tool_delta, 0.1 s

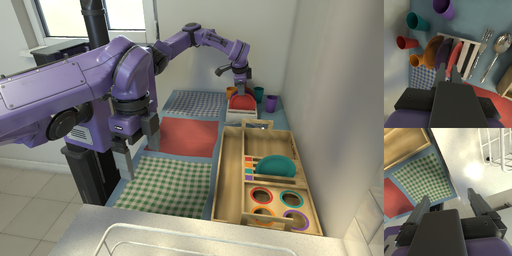R -117 338 410, 0 100 0, -40 0 -92, 94. L 211 447 1003, 19 92 34, -11 36 -92, 16. Base. Camera 1405, -1 54 84, 100 2 0

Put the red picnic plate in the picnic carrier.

R500500500 L500500506500500500500 B500500500
